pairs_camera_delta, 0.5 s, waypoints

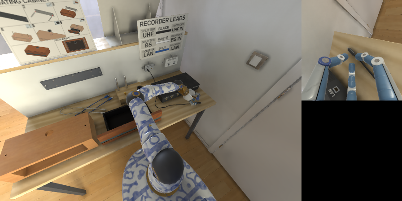R 356 0 935, 70 40 59, -70 54 47, 21, tips 0 -19 146, 17 10 147, -16 9 147. Base. Camera 1523, 0 -66 -75

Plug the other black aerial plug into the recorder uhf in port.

position x=+4 y=+2 z=+2 rotation rx=+0.0 ry=-0.2 rz=-0.1 grip=+1 thumb thumb_x=+0 thumb_y=+0 thumb_z=+0 index index_x=-1 index_y=-1 index_z=+0 middle middle_x=+0 middle_y=+0 middle_z=+0 | base forward=+0 left=+0 turn_left=+0.0
